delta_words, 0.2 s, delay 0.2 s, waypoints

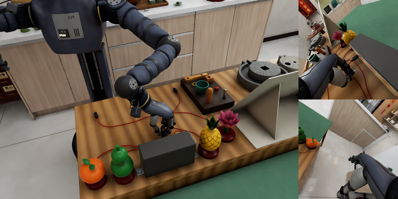R -480 331 550, 0 100 0, 1 0 -100, 96, tips 15 -12 123, 21 106 124, 4 106 125, -13 107 122, -28 104 102. L 9 583 530, 0 100 -8, -99 -1 -14, 8, tips 15 -35 124, 20 -58 125, 4 -58 125, -13 -52 121, -27 -54 109. Base. Camera 629, -4 63 78, 100 7 0

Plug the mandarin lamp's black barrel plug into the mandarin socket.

R away 1 L right 4 down 3 near 12 ccw 9 close 8t500482494i500513495m500507497r500500500l500500500 B500500500
